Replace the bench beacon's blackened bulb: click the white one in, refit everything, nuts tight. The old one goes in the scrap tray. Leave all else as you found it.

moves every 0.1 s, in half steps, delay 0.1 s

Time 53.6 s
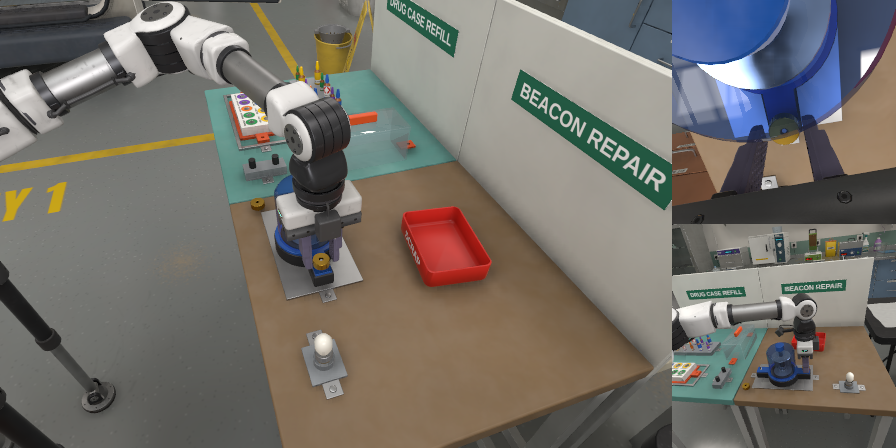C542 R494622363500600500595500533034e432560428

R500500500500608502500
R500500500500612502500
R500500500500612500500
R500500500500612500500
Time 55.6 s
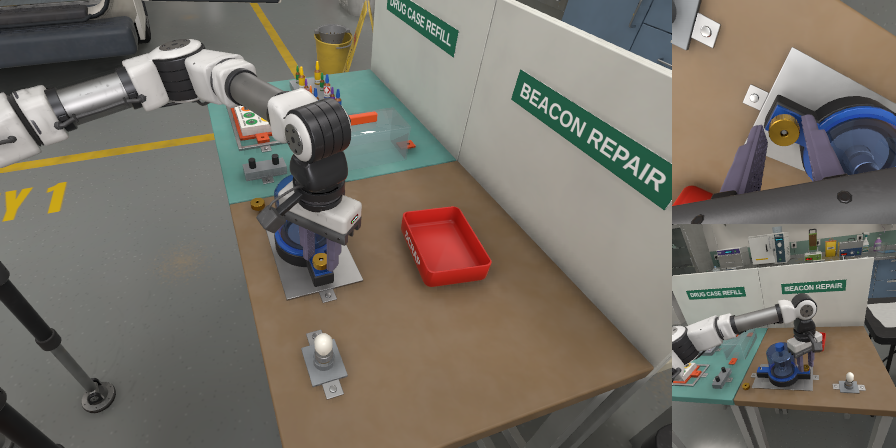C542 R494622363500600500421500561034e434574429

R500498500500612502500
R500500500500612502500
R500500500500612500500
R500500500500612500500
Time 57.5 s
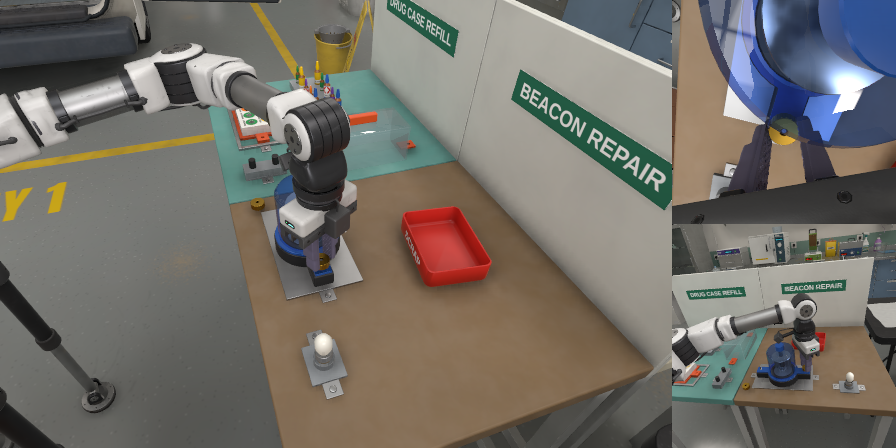C542 R494622364500600500558500582025e434576429

R498500498498388500500
R498500498498386500500
R498500498500386500500
R498500498500386500500
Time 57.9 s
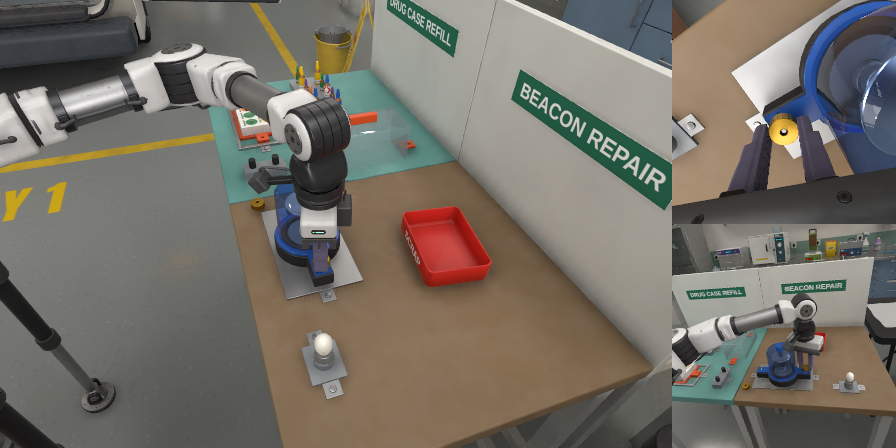C542 R494622364500600500479500598025e434575429

R498500498498388498500
R498500498498388498500
R498500498498386500500
R498500498498386500500
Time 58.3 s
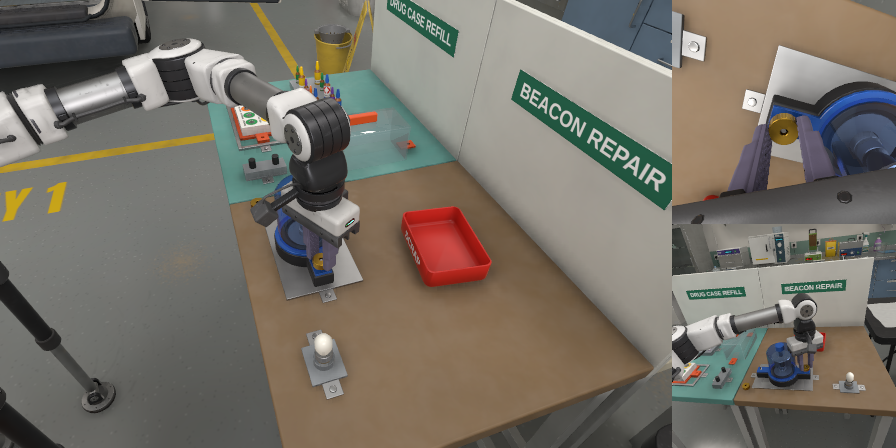C542 R494622364500600501419500559025e434573429

R498500498498386498500
R498500498498386498500
R498500498498386498500
R498500498498386498500e498494502
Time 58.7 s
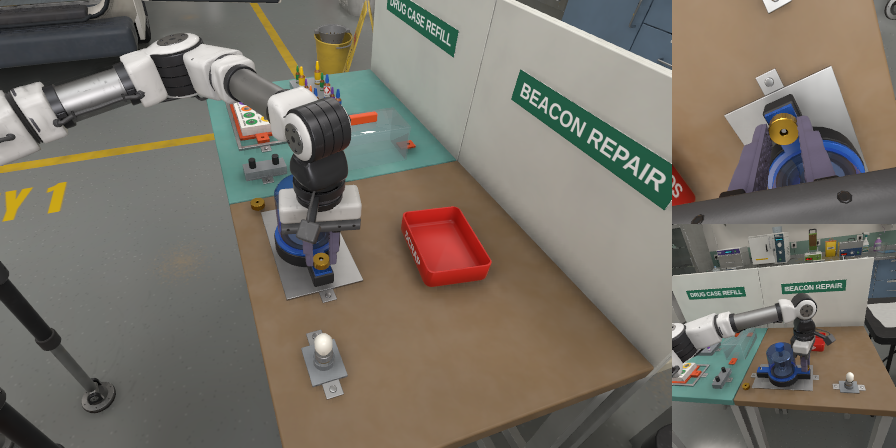C542 R494622363500600500405500469025e434571429

R498500498500386498500
R500500498500388498500
R500500498500388498500
R500500500500386498500
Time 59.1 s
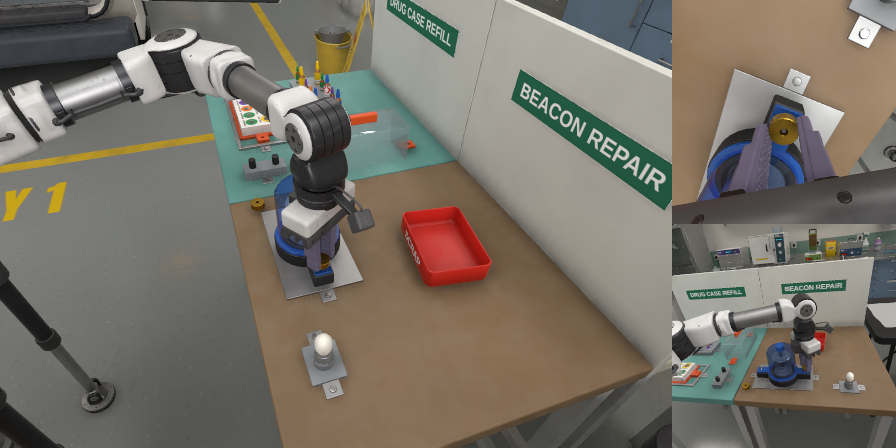C542 R494622363500600500449500414025e433569429

R500500500500386498500
R500500500500386498500e500494498
R500500500500388498500
R500500500500388500500
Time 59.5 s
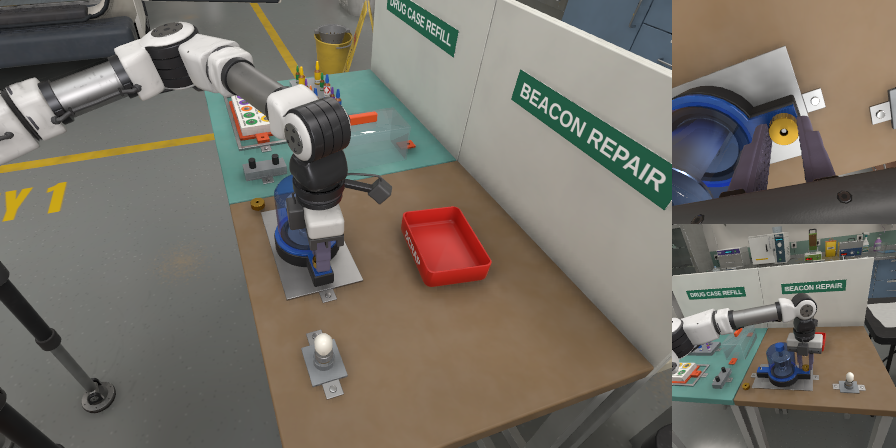C542 R494622363500600500531500405025e433567429

R500500500498388500500
R500500500498388498500
R500500500500388498500
R500500500500386498500
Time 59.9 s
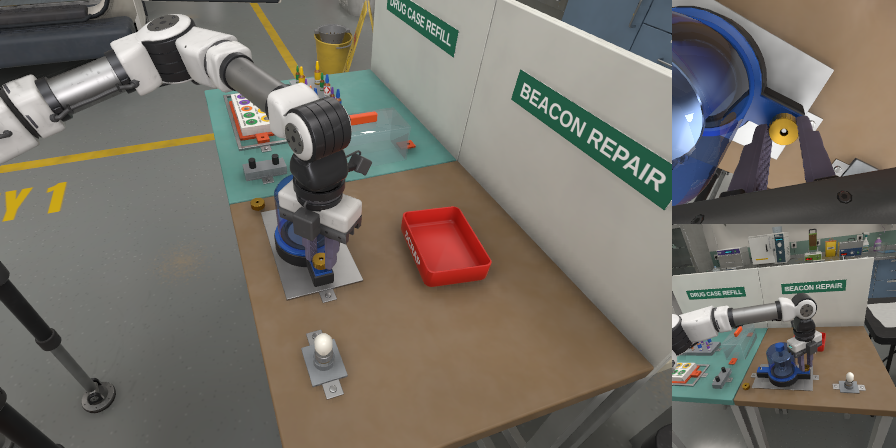C542 R494622363500600500591500459025e432564429

R500500500500386498500
R500500500500396498510
R500500500500434498508
hold
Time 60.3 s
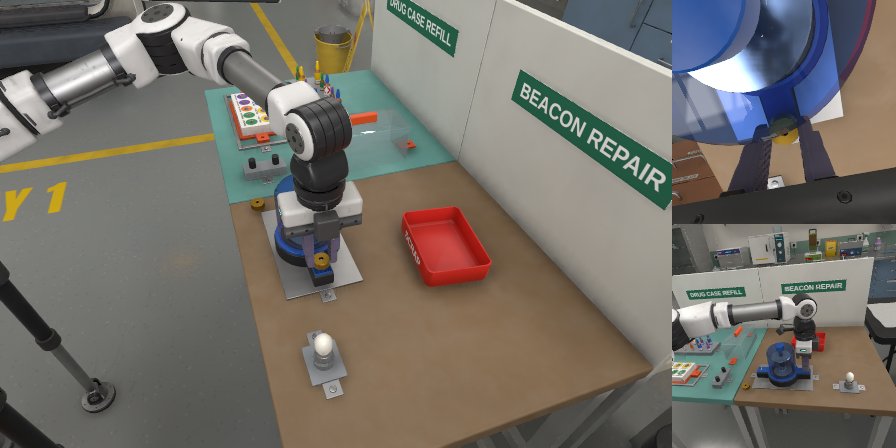C542 R494622363499600500594500534025e432560428

hold
hold
hold
hold
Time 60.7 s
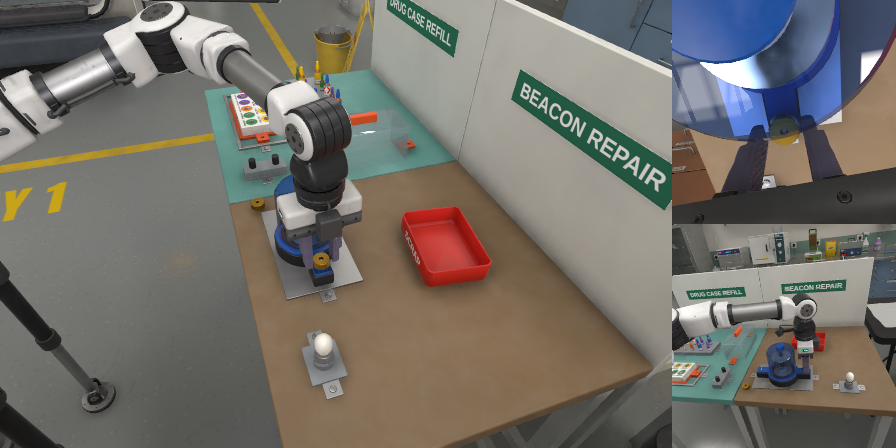C542 R494622363500600500592500538033e432559428

hold
R500500500500508500500
R500500500500546500500
R500500500500588500500
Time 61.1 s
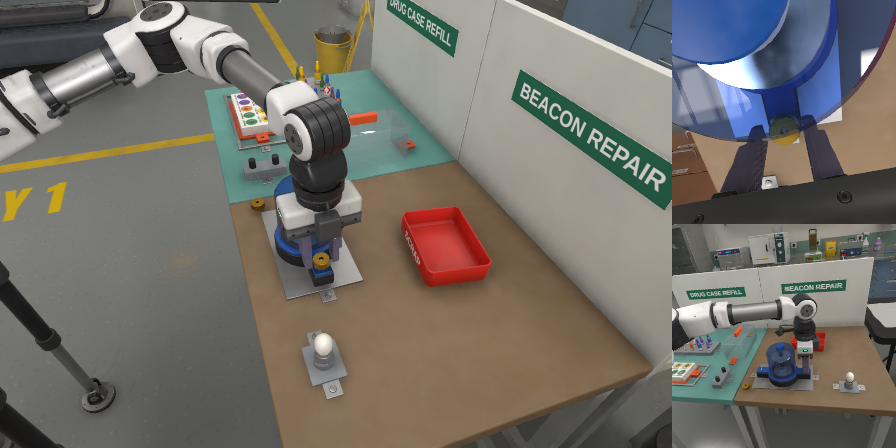C542 R494622363500600500595500532033e432559428

R500500500500608502500
R500500500500610502500e503524505
R500500500500612500500
R500502500500612500500
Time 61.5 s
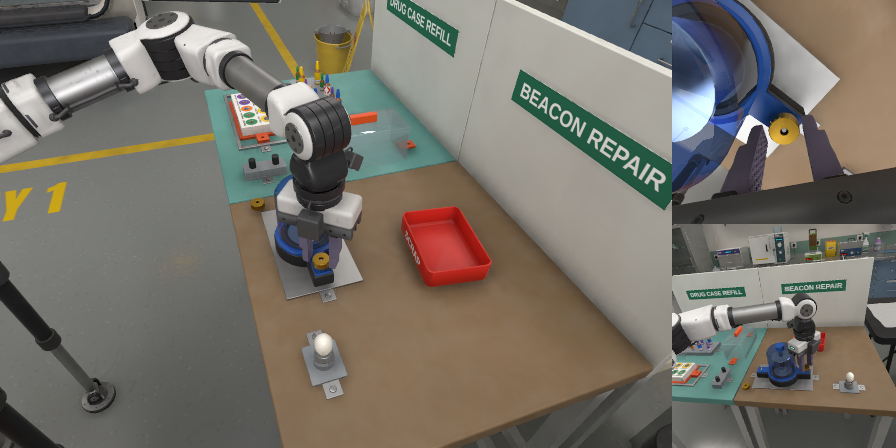C542 R494621363500600500590500456033e432563428

R500500500502612500500
R500500500500612500500
R500500498500612502500
R500502500500612502500
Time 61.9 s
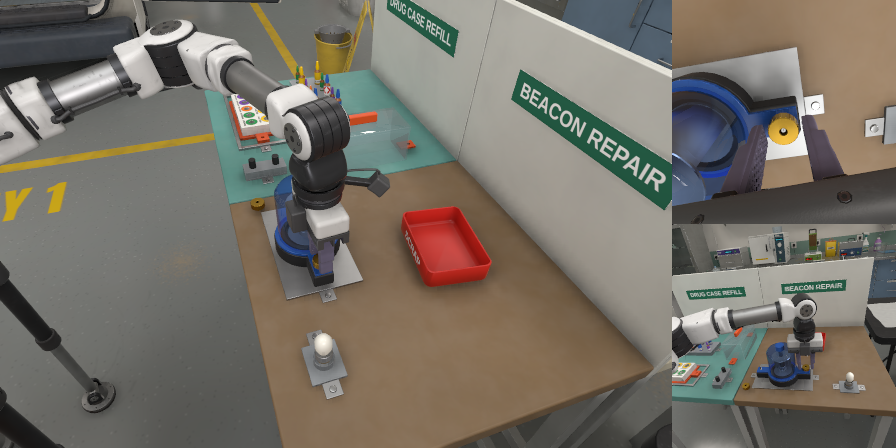C542 R494622363500600500527500404033e433566429

R500500500500612500500
R500500500500612500500
R500500500500612500500e502518502
R500500500500612500500
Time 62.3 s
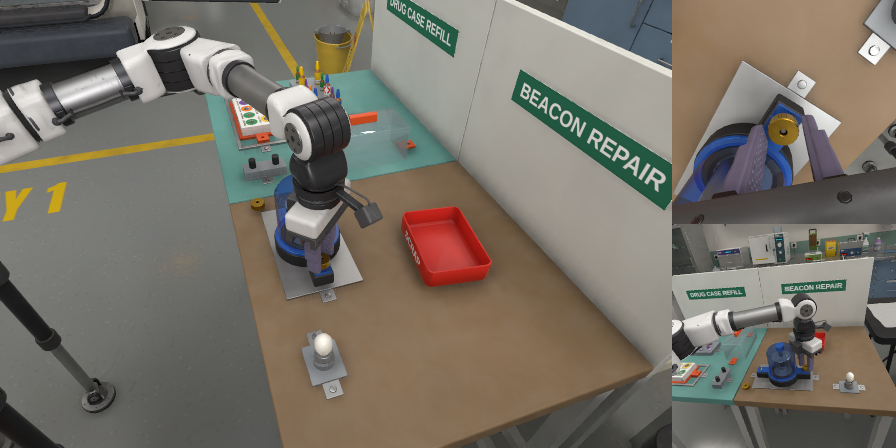C542 R494622363500600500447500415033e433569429

R500500500502612500500
R500500500502612500500
R500502500500612502500
R500502500500612502500
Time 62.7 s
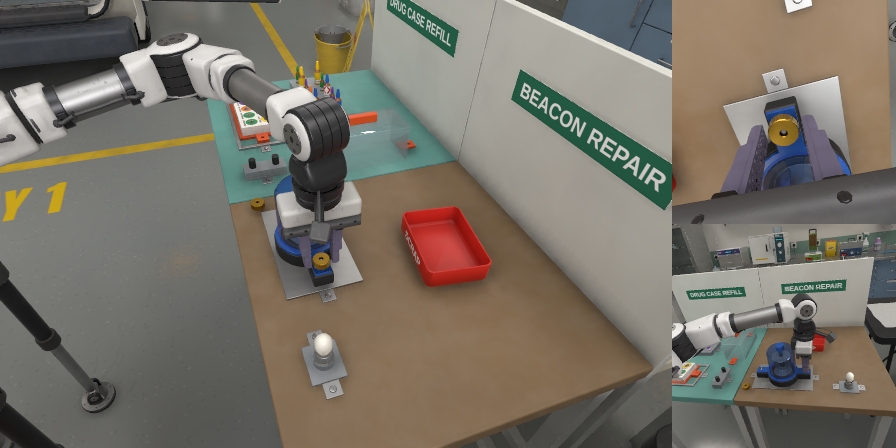C542 R494622363500600500402500482033e434571429

R500500500500612500500
R498498500500612500500
R500500500502612500500
R500500500502612500500e505516497
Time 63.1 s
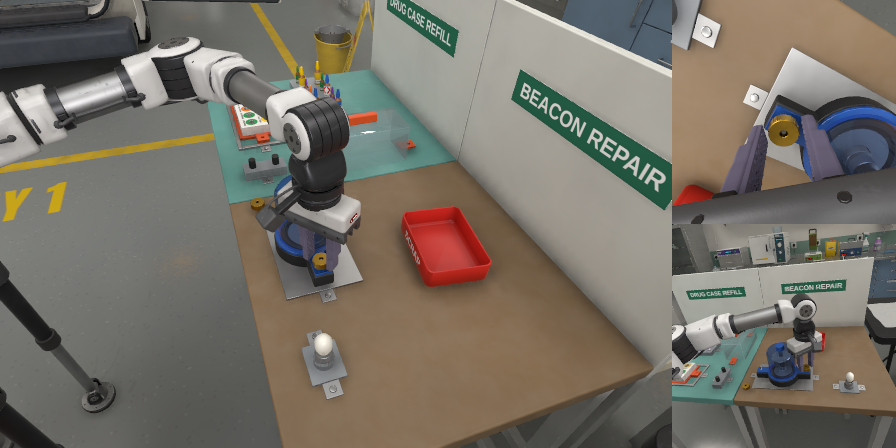C542 R494622363500600500421500561033e434573429

R500500500500612502500
R500502500500612502500
R500500500502612500500
R500500498502614500500
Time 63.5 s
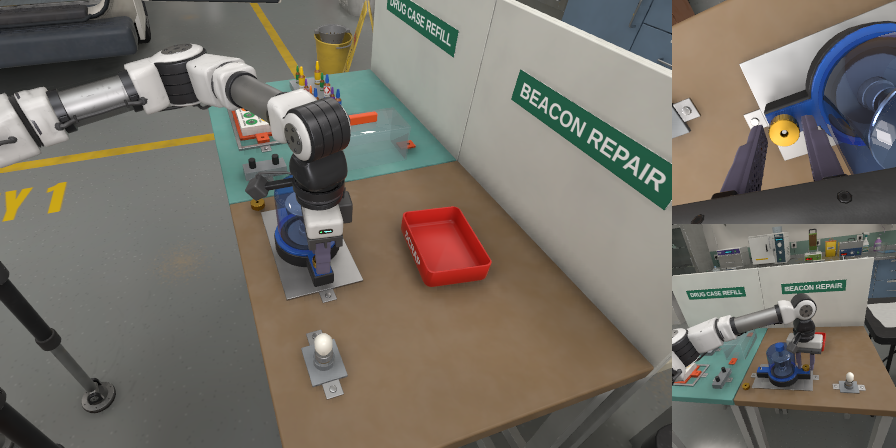C542 R494622363500600500492500600033e434575429

R500500498500612500500
R500500500500604502500
R500500500500566500500
R500500500500524500500
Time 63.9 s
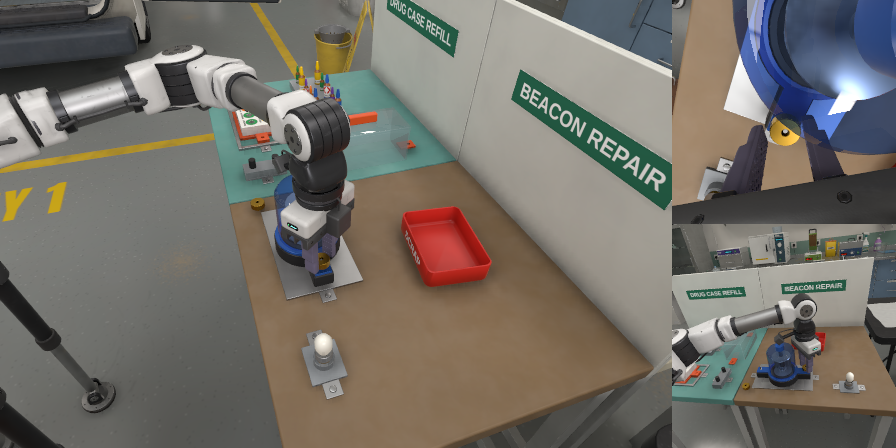C542 R494622363500600500564500577033e434576429

hold
R500500500500500500486
hold
hold
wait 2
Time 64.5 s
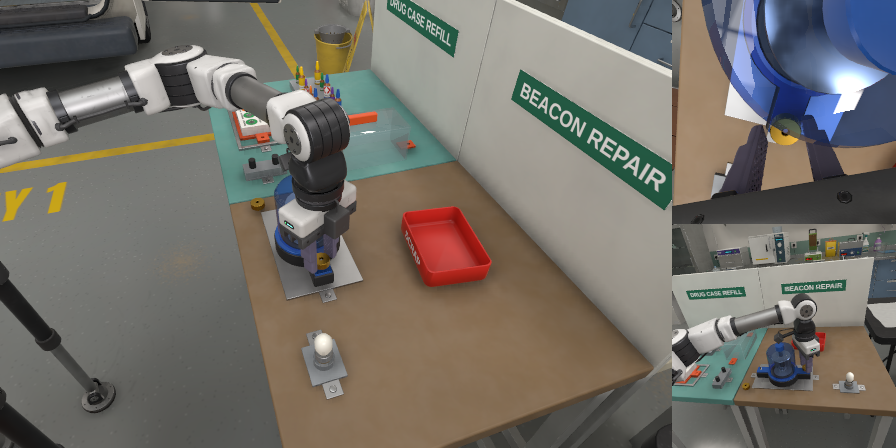C542 R494622363500600500567500574027e434576429

hold
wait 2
R498500498500454500490
R498500498500408500500
R498500498500388500500
